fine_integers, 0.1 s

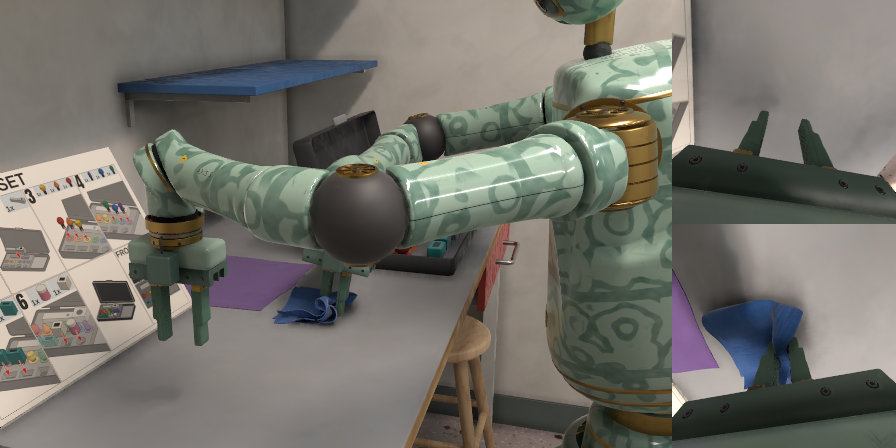R 497 37 15, 16 -1 -99, -99 -1 -16, 14. L 589 352 91, -1 1 -100, -100 0 1, 41. Base. Camera 136 1093 469, 31 -91 -27, -95 -31 -1
49709,3688,1461,-21493,21354,-1760,1404,58883,35209,9115,-22138,22236,209,4085,0,0,0

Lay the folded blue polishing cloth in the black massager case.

50235,3659,1201,-21338,21207,-1989,699,58978,35223,9045,-22143,22241,219,4085,-3,0,2
